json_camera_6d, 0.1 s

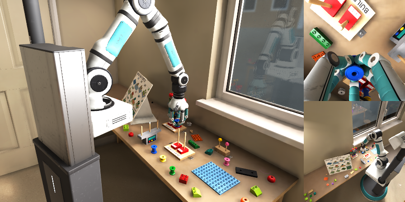R 139 121 1112, -1 93 35, -38 -33 87, 14, tips 0 -14 146, 13 -4 147, 9 13 146, -10 13 147, -14 -5 146. Base. Camera 619, 1 -94 -35
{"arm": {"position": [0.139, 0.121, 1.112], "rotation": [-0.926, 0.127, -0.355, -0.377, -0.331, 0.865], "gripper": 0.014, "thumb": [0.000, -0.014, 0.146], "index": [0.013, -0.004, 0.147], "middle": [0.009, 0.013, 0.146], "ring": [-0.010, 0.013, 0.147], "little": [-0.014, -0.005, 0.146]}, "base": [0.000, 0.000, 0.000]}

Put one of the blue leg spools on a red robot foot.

{"arm": {"position": [0.144, 0.100, 1.071], "rotation": [-0.990, 0.036, -0.138, -0.141, -0.348, 0.927], "gripper": 0.000, "thumb": [0.000, 0.002, 0.137], "index": [-0.010, 0.003, 0.131], "middle": [-0.004, -0.005, 0.132], "ring": [0.005, -0.007, 0.131], "little": [0.008, 0.003, 0.131]}, "base": [0.000, 0.000, 0.000]}
